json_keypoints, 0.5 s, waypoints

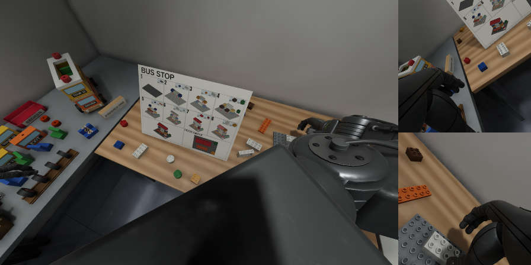R 167 -539 79, 0 0 -100, 73 -68 0, 44, tips 12 11 104, 20 68 105, 5 68 105, -8 34 55, -18 33 50. L 358 372 192, 0 0 -100, -76 64 0, 81, tips 13 10 103, 18 -89 104, 3 -90 105, -11 -90 102, -24 -88 86. Base. Camera 110 -30 560, 45 -23 -86, -45 -90 0
{"right": {"points": [166.9, -538.5, 199.0, 143.1, -516.5, 79.1, 190.0, -560.6, 79.0], "thumb": [12.4, 10.8, 104.5], "index": [19.7, 67.7, 105.3], "middle": [5.5, 67.8, 105.3], "ring": [-8.4, 34.2, 55.0], "little": [-18.0, 32.7, 50.2]}, "left": {"points": [358.3, 372.5, 311.9, 319.8, 404.4, 191.8, 396.7, 339.5, 192.0], "thumb": [12.6, 10.3, 103.3], "index": [17.7, -89.1, 104.2], "middle": [3.4, -89.6, 105.2], "ring": [-10.5, -90.1, 102.1], "little": [-23.7, -87.9, 85.7]}, "base": [0.0, 0.0, 0.000]}

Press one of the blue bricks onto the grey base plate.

{"right": {"points": [166.8, -538.3, 225.0, 143.2, -516.3, 105.0, 190.1, -560.4, 105.0], "thumb": [12.5, 10.1, 104.5], "index": [19.7, 67.9, 105.3], "middle": [5.4, 68.0, 105.2], "ring": [-8.4, 34.2, 54.5], "little": [-17.8, 32.7, 50.2]}, "left": {"points": [358.5, 372.6, 311.9, 319.8, 404.4, 191.8, 396.7, 339.6, 192.0]}}
